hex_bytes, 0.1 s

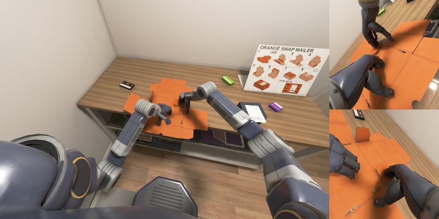R 121 586 467, -10 99 -13, -30 10 95, 88, tips 15 -5 124, 21 98 125, 4 98 125, -13 99 122, -28 97 106. L 0 598 385, 0 100 1, -61 1 -79, 81, tips 15 1 124, 21 -94 125, 4 -95 126, -12 -95 121, -27 -94 107. Base. Head 12 53. Camera 615, 0 80 60, 100 0 0

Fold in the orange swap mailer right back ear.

8207E97058008008004A280086680080079A80080179980080079A8008007A680D7D87CE78E7FF80188E203800800800800800800800800800800800800800800800800800800800800
